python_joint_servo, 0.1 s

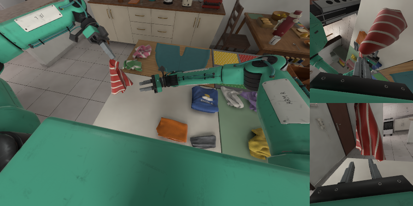R joints 87 9 -123 80 28 43 49, 521 185 1009, -33 93 -17, 94 33 0, 39. L joints 98 64 -91 94 -41 93 -37, 524 310 1198, -34 -62 -71, 83 15 -53, 2. Torso joints 725. Base. Head 12 58. Camera 124 16 1501, 51 11 -85, 21 -98 0
right.servo_j([1.510, 0.156, -2.146, 1.394, 0.487, 0.743, 0.862])
right.gripper.move(0.039)
left.servo_j([1.709, 1.124, -1.595, 1.639, -0.719, 1.626, -0.646])
left.gripper.move(0.002)
torso.move(0.725)
base.move(0.000, 0.000, 0.000)
head.move(0.208, 1.013)

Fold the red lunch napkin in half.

right.servo_j([1.505, 0.146, -2.135, 1.400, 0.493, 0.716, 0.861])
left.gripper.move(0.000)
